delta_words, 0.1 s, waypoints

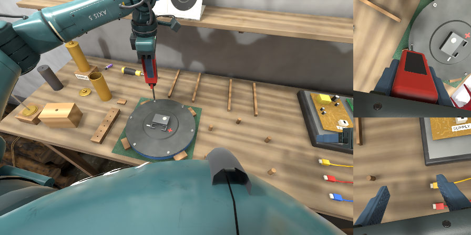R 446 384 210, 8 87 49, 99 0 -15, 76. L -86 325 451, -1 100 1, 2 1 -100, 42. Base. Head 14 53. Camera 517, 0 80 60, 100 0 0

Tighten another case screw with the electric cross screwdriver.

R down 1 away 1 cw 1 L down 12 away 1 tipaway 0 close 10 B500500500
